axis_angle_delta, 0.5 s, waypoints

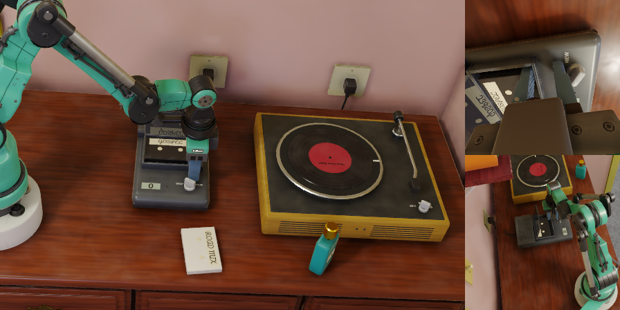R 315 -109 802, 3 5 -100, -56 -83 -6, 22. Camera -224 -772 1658, 50 53 -69, 79 -60 11

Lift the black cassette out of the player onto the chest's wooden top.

position: 0.3 0.3 0.3; rotation: -0.10 0.07 0.99 0.8
